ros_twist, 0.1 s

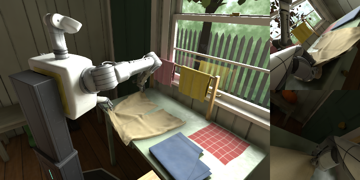R 772 -35 868, 8 -14 -99, 75 66 -4, 0, tips 19 52 131, 26 64 137, 6 59 135, -11 55 131. L 366 34 867, 28 -22 -93, -55 76 -35, 0, tips 20 -55 129, 23 -68 137, 5 -60 134, -11 -57 132. Base. Camera -407 -726 1598, 74 49 -46, 54 -84 -2

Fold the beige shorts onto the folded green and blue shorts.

right_twist: {linear: {x: -0.012, y: -0.029, z: 0.127}, angular: {x: -0.04, y: 0.04, z: -0.04}}
right_gripper: {position: 0.000}
right_thumb: {thumb_x: 0.010, thumb_y: 0.039, thumb_z: -0.028}
right_index: {index_x: -0.008, index_y: -0.024, index_z: -0.014}
right_middle: {middle_x: 0.000, middle_y: -0.020, middle_z: -0.011}
right_ring: {ring_x: 0.000, ring_y: 0.000, ring_z: 0.000}
left_twist: {linear: {x: -0.010, y: -0.028, z: 0.069}, angular: {x: 0.19, y: -0.02, z: -0.25}}
left_gripper: {position: 0.000}
left_thumb: {thumb_x: 0.000, thumb_y: 0.000, thumb_z: 0.000}
left_index: {index_x: 0.000, index_y: 0.000, index_z: 0.000}
left_middle: {middle_x: 0.000, middle_y: 0.000, middle_z: 0.000}
left_ring: {ring_x: 0.000, ring_y: 0.000, ring_z: 0.000}
cmd_vel: {linear: {x: 0.000, y: 0.000}, angular: {z: 0.00}}
